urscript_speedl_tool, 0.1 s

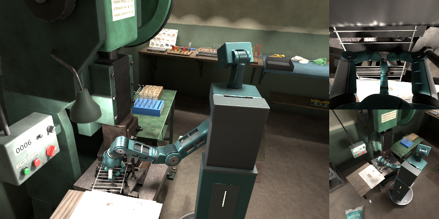R -243 902 920, 0 100 -3, 85 -2 -53, 15, tips 0 -16 136, 14 8 136, -14 8 137. Base. Camera 1754, 1 47 88, 100 -3 0

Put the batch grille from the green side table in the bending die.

speedl(in_tool([-0.016, 0.011, -0.055, 0.00, 0.00, 0.00]), a=5)
rq_move(227)
set_thumb([0.000, 0.000, 0.000])
set_index([0.000, 0.000, 0.000])
set_middle([0.000, 0.000, 0.000])
set_base([0.000, 0.000, 0.00])
